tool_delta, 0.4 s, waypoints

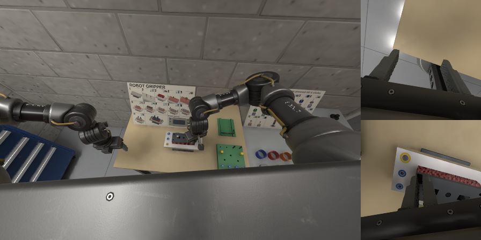R 80 682 261, 0 100 0, -91 0 -41, 8. L -334 644 198, 0 100 0, 100 0 6, 76. Base. Camera 795, 0 86 51, 100 0 0

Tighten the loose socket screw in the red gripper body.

R500500498500499500510 L500500500 B500500500
